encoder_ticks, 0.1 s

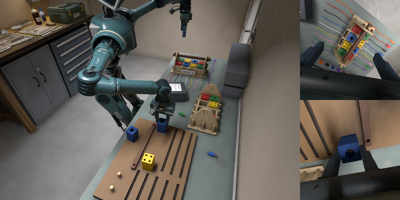R joints 61 95 -75 111 -93 76 126, 331 -472 927, 0 1 -100, -95 32 0, 43. L joints 110 28 -87 88 -72 103 -118, 468 110 1163, 0 0 -100, 0 100 0, 110. Torso joints 426. Base. Camera 322 -1100 1599, -6 76 -65, 100 5 -3
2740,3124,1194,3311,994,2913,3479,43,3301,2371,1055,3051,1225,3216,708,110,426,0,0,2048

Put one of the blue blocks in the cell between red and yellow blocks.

2742,3125,1197,3311,996,2917,3483,33,3301,2371,1055,3051,1225,3216,708,110,426,0,0,2048
